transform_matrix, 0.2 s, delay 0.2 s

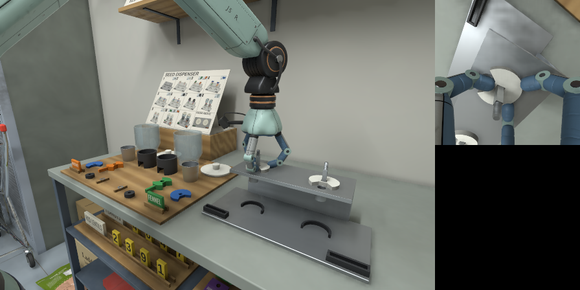R 502 -232 111, 2 -1 -100, 100 0 2, 37, tips 0 -27 132, 23 14 132, -23 14 132. Base. Camera 15 -434 311, 80 54 -26, 56 -83 0
matrix: 0.004 1.000 0.021 0.502 1.000 -0.003 -0.007 -0.232 -0.007 0.021 -1.000 0.111; gripper: 0.037; thumb: 0.000 -0.027 0.132; index: 0.023 0.014 0.132; middle: -0.023 0.014 0.132
base: 0.000 0.000 0.000

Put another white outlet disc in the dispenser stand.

matrix: 0.003 1.000 0.023 0.502 1.000 -0.003 -0.008 -0.232 -0.008 0.023 -1.000 0.111; gripper: 0.042; thumb: 0.000 -0.029 0.132; index: 0.025 0.015 0.132; middle: -0.025 0.015 0.132
